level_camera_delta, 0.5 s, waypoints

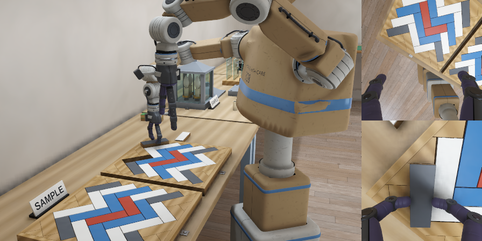R -119 596 1608, 0 100 0, 42 0 -91, 32, tips 0 -25 130, 0 24 131. L -39 308 1028, 0 100 0, -25 0 97, 126, tips 0 75 146, 0 -74 147. Base. Camera 638, 0 30 96, 100 1 0

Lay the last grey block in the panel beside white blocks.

R501512500500500500486t500508496i500485493 L500500500500500500500 B500500500
